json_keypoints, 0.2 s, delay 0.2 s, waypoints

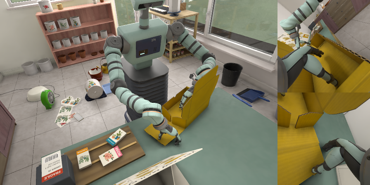R 678 -191 798, -10 -12 -99, 62 77 -16, 66, tips 13 0 105, 18 79 105, 3 79 105. L 518 37 806, 2 -9 -100, -23 97 -9, 81, tips 12 11 103, 18 -89 104, 3 -90 106. Base. Camera 1093 -465 1467, -75 28 -60, 41 91 -9
{"right": {"points": [690.1, -175.9, 917.0, 651.4, -223.8, 805.3, 704.5, -157.5, 791.7], "thumb": [12.6, 0.2, 104.9], "index": [18.3, 79.0, 104.8], "middle": [3.5, 78.8, 105.4]}, "left": {"points": [515.7, 47.7, 925.8, 506.4, 85.8, 801.7, 530.0, -11.6, 810.8], "thumb": [12.5, 11.2, 103.0], "index": [18.0, -88.9, 104.3], "middle": [2.9, -89.7, 105.8]}, "base": [0.0, 0.0, 0.000]}

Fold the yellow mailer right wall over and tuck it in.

{"right": {"points": [663.4, -186.0, 917.0, 624.9, -233.8, 805.2, 678.1, -167.5, 791.7], "thumb": [12.6, 0.1, 104.9], "index": [17.6, 78.9, 105.7], "middle": [3.0, 78.5, 105.3]}, "left": {"points": [515.1, 50.0, 913.8, 505.5, 88.1, 789.9, 528.9, -8.6, 798.6], "thumb": [12.3, 11.0, 103.1], "index": [18.0, -89.1, 104.6], "middle": [2.9, -90.2, 105.9]}, "base": [0.1, 0.0, 0.000]}
